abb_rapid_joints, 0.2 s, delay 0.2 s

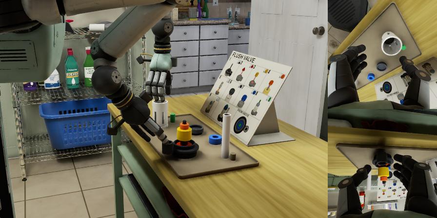R joints 100 -7 -128 135 -74 -54 122, 385 6 84, 59 24 -77, -39 92 -1, 53, tips 0 -36 145, 23 34 146, 0 34 147, -23 35 147. L joints 112 54 -120 123 -74 5 34, 435 277 140, -1 0 -100, 53 85 -1, 79, tips 0 51 145, 23 -46 147, 0 -46 147, -23 -46 146. Torso joints 666. Base. Camera 270 -998 469, 13 95 -29, 99 -13 -1
T_ROB_R: MoveAbsJ [100.3,-6.8,-127.9,134.5,-74.3,-54.0,121.9], vmax, fine, tool0;
T_ROB_R: g_MoveTo 52.7;
T_ROB_R: Set_thumb [0.0,-36.1,144.9];
T_ROB_R: Set_index [23.0,34.5,146.3];
T_ROB_R: Set_middle [0.0,34.3,146.7];
T_ROB_R: Set_ring [-23.0,34.7,146.6];
T_ROB_L: MoveAbsJ [111.9,54.3,-119.9,122.7,-73.5,4.6,33.7], vmax, fine, tool0;
T_ROB_L: g_MoveTo 79.4;
T_ROB_L: Set_thumb [0.0,51.3,145.4];
T_ROB_L: Set_index [23.0,-46.4,146.5];
T_ROB_L: Set_middle [0.0,-45.8,146.5];
T_ROB_L: Set_ring [-23.0,-45.8,146.5];
Set_torso [666.2];
Set_base [0.0,0.0,0.0];

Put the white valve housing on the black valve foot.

T_ROB_R: MoveAbsJ [100.6,-6.8,-128.0,134.6,-74.0,-53.8,121.7], vmax, fine, tool0;
T_ROB_R: Set_thumb [0.0,-36.6,144.8];
T_ROB_R: Set_index [23.0,34.8,146.8];
T_ROB_R: Set_middle [0.0,33.9,146.7];
T_ROB_R: Set_ring [-23.0,34.6,146.6];
T_ROB_L: MoveAbsJ [111.9,59.3,-121.3,122.6,-74.3,2.3,35.8], vmax, fine, tool0;
T_ROB_L: Set_thumb [0.0,49.6,145.3];
T_ROB_L: Set_index [23.0,-47.9,146.5];
T_ROB_L: Set_middle [0.0,-47.4,146.5];
T_ROB_L: Set_ring [-23.0,-47.2,146.4];
